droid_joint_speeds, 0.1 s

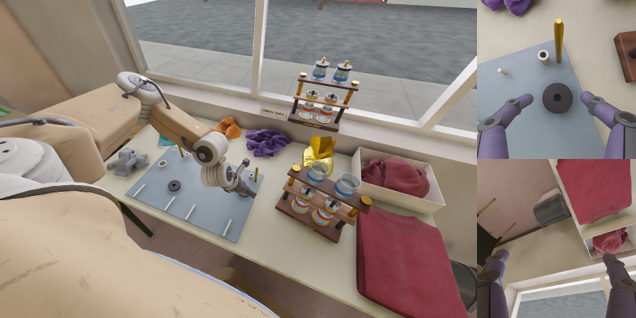R joints -25 133 37 103 -67 16 61, 460 -431 371, 40 -10 -91, 26 97 0, 126, tips 0 -74 146, 0 74 147. L joints 81 42 -117 116 -45 -50 -123, 405 251 47, 50 -3 -87, -7 -100 -1, 65, tips 0 41 146, 0 -40 146. Torso joints 436. Base. Head 36 48. Camera 91 46 626, 54 39 -74, 59 -81 0

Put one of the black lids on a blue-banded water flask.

[0.00, 0.00, 0.00, 0.00, 0.00, 0.00, 0.00, 0.00, 0.000, 0.000, 0.000, 0.000, 0.000, 0.000, 0.00, 0.00, 0.00, 0.00, 0.00, 0.00, 0.00, 0.48, 0.000, 0.000, 0.000, 0.000, 0.000, 0.000, 0.000, 0.000, 0.000, 0.00, 0.00, 0.00]
